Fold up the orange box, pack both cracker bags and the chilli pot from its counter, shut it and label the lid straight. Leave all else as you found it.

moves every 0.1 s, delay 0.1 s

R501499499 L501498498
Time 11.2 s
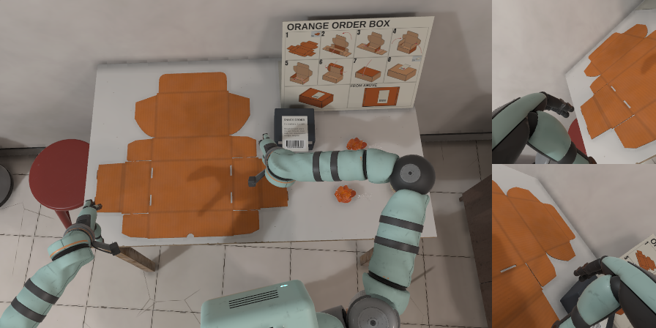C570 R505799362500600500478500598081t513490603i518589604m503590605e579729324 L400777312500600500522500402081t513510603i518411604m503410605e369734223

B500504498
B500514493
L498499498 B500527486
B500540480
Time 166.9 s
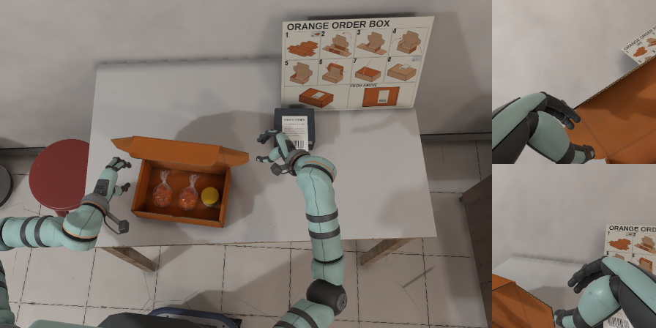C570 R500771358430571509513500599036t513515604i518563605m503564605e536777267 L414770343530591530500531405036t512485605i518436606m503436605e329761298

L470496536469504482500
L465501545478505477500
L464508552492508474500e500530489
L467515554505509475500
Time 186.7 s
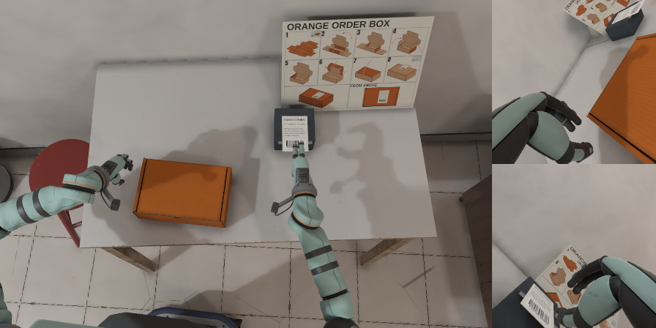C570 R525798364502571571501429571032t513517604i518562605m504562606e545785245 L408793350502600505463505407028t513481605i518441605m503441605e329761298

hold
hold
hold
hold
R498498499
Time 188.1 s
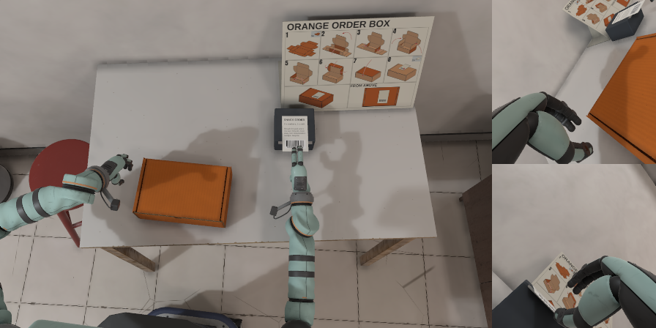C570 R525810367502546589501411546033t513517604i518562605m504562606e512808247 L408793350502600505463505407028t513481605i518441605m503441605e329761298

R499504516
R500501515501500500500t500502500i500499500m500496499
R501499509t500505500i500496500m500494499
hold
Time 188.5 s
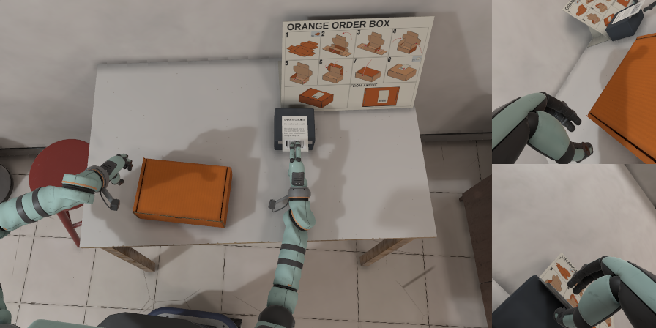C570 R525812374502542591501409542031t513518604i518562605m504560605e508806255 L408793350502600505463505407028t513481605i518441605m503441605e329761298

Ri500496500m500495500
Rt500503500i500496500m500496500
Rt500503500m500496500
Ri500497500m500496500
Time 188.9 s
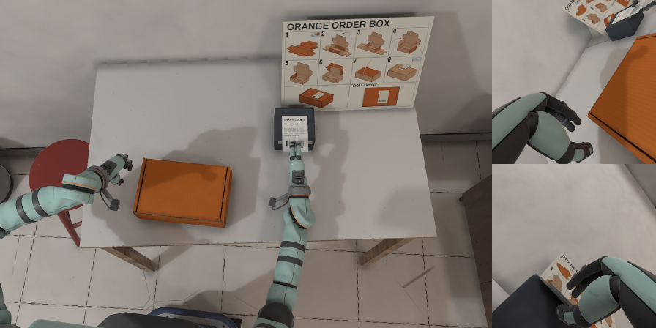C570 R525812374502542591501409542020t513522604i518557605m504554605e508806255 L407793350502600505463505407028t513481605i518441605m503441605e329761298

Rt500503500i500497500m500496500
Rt500503500i500497500m500496500
Rt500503500i500496500m500496500
Rt499503500i500496500m500496500
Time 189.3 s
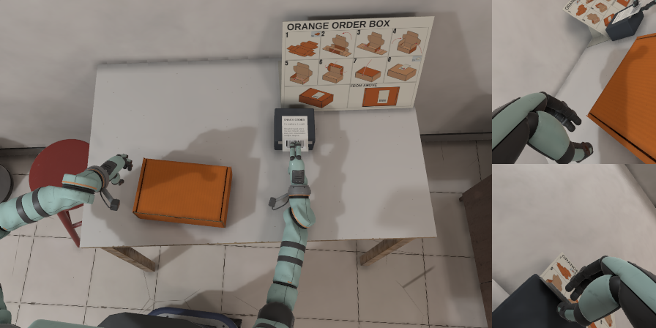C570 R525812374502542591501409542013t513525604i518553605m504549605e508806255 L407793350502600505463505407028t513481605i518441605m503441605e329761298

Rt499503500i500496500m500496500
Rt500503500i500496500m500495500
Rt500504500i500496500
Rt500504500i500496500
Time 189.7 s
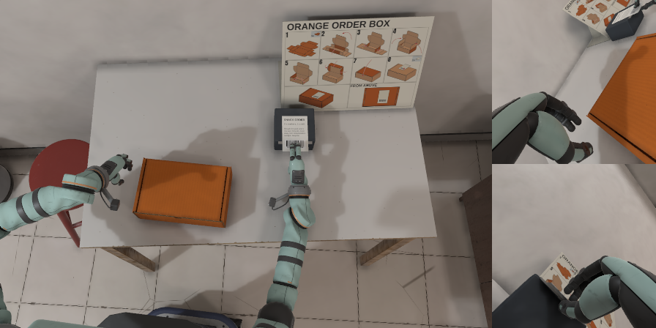C570 R525812374502542591501409542005t513529604i518548605m504544605e508806255 L407793350502600505463505407028t513481605i518441605m503441605e329761298

Rt500504500i500496500
Rt500499500i500496500m499500500
Rt500501500i500499500m500499500
Rt501506498i500498499m500497499
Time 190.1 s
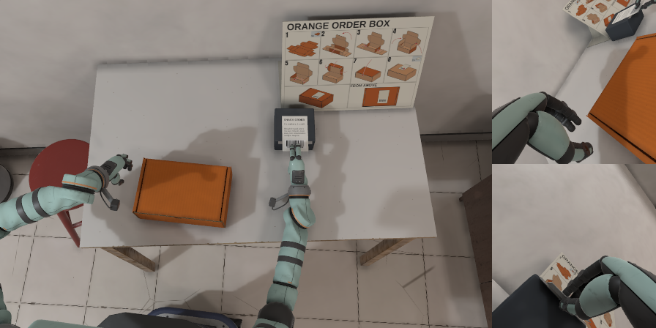C570 R525812374502542591501409542001t513530605i518544605m503544606e508806255 L407793350502600505463505407028t513481605i518441605m503441605e329761298

Rt501509497i499497498m500497498
hold
Ri500497499m500496498
hold
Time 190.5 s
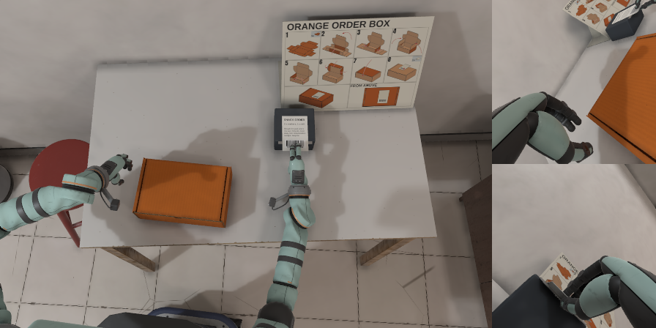C570 R525812374502542591501409542000t513532604i517544604m503544605e508806255 L407793350502600505463505407028t513481605i518441605m503441605e329761298

Rm501495498
hold
Rt500506498
hold
hold
